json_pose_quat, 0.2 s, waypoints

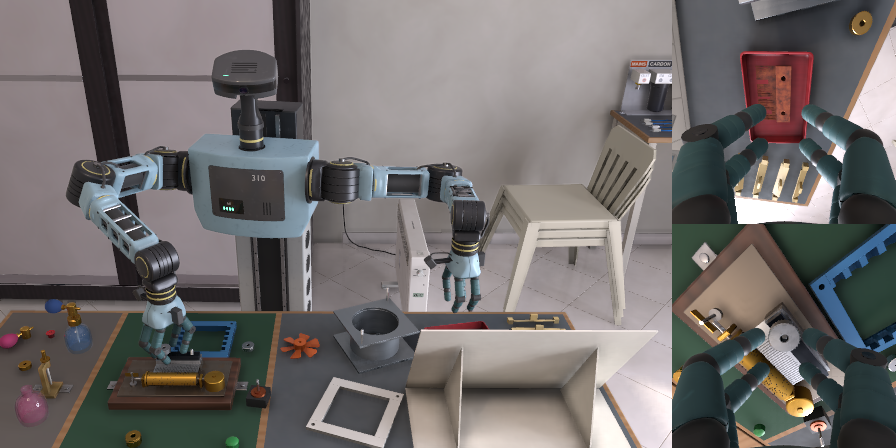R 520 -61 881, 0 0 -100, -89 46 -1, 32, tips 19 -24 131, 19 24 131, -19 23 131, -19 -23 131. L 275 551 920, 0 0 -100, -94 -35 0, 31, tips 19 23 131, 19 -24 131, -19 -23 131, -19 23 131. Base. Camera 1536 478 1733, -88 -15 -45, -17 99 0
{"right": {"position": [0.520, -0.061, 0.881], "rotation": [0.000, -0.522, 0.853, -0.003], "gripper": 0.032, "thumb": [0.019, -0.024, 0.131], "index": [0.019, 0.024, 0.131], "middle": [-0.019, 0.023, 0.131], "ring": [-0.019, -0.023, 0.131]}, "left": {"position": [0.275, 0.551, 0.920], "rotation": [0.000, 0.822, -0.569, -0.002], "gripper": 0.031, "thumb": [0.019, 0.023, 0.131], "index": [0.019, -0.024, 0.131], "middle": [-0.019, -0.023, 0.131], "ring": [-0.019, 0.023, 0.131]}, "base": [0.000, 0.000, 0.000]}

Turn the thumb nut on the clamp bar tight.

{"right": {"position": [0.501, -0.063, 0.881], "rotation": [0.000, -0.881, 0.473, -0.002], "index": [0.019, 0.025, 0.131], "middle": [-0.019, 0.024, 0.131], "ring": [-0.019, -0.024, 0.131]}, "left": {"rotation": [0.001, 0.819, -0.573, -0.001], "index": [0.019, -0.023, 0.131], "middle": [-0.019, -0.024, 0.131]}}
